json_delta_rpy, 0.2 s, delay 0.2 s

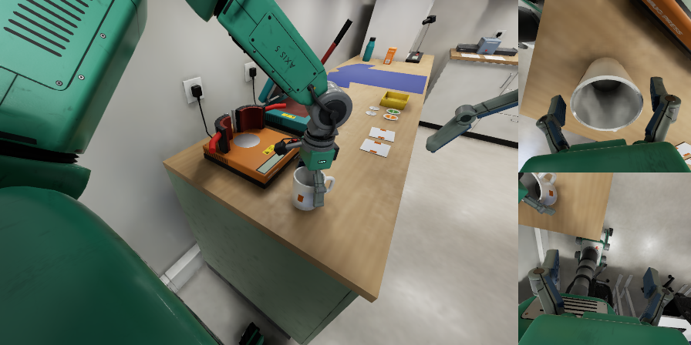R 399 -71 286, 0 0 -100, 0 -100 0, 116. L 473 160 62, 0 0 -100, 70 71 0, 116. Camera 111 51 420, 60 45 -66, 60 -80 0

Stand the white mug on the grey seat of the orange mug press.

{"right": {"position": {"x": -0.1, "y": 0.0, "z": 0.0}}, "left": {"position": {"x": -0.3, "y": 0.8, "z": 0.0}, "grip": 0.65}}
